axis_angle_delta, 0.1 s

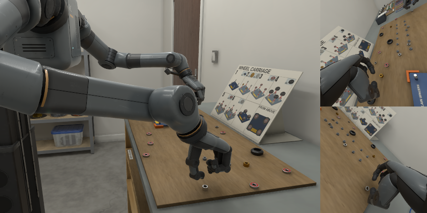R 453 -350 947, 1 0 -100, 95 30 1, 9, tips 17 28 108, 26 64 109, 6 44 75, -13 40 66. L 603 195 993, 0 0 -100, -62 78 0, 10, tips 17 -28 108, 26 -65 109, 6 -44 75, -13 -40 67. Base. Camera 243 -835 1243, 19 95 -23, 98 -19 0

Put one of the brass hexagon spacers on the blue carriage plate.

right position: -0.1 -0.2 -0.9; rotation: -0.30 -0.11 -0.95 0.8; gripper: 1.0; thumb: 0.0 -0.1 -0.1; index: 0.0 0.1 0.0; middle: 0.0 0.0 0.0; ring: 0.0 0.0 0.0
left position: 1.6 -2.2 -3.0; rotation: 0.00 0.00 -1.00 9.5; gripper: 1.0; thumb: 0.0 0.1 0.0; index: 0.0 0.0 0.0; middle: 0.0 0.0 0.1; ring: 0.0 0.0 0.1
base: 0.0 0.0 0.0
